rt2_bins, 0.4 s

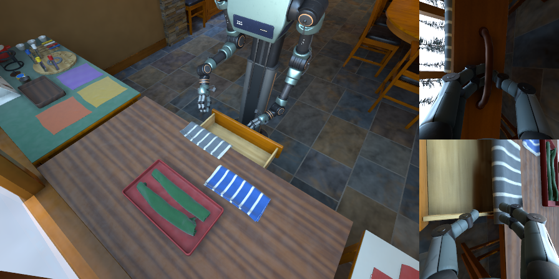R 392 -95 842, 52 44 -73, 81 0 58, 35, tips 0 -27 145, 12 25 146, -12 25 147. L 239 144 690, 85 -38 -38, -41 0 -91, 0, tips 0 9 143, 12 -11 146, -12 -5 144. Base. Camera 1106 500 1724, -49 -38 -78, -62 79 0

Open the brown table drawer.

0 128 128 128 128 128 128 184 128 128 128 128 128 128 128 128 128 117 128 128 128 128 128 255 128 128 128 128 129 128 128 128 128 128 128 128
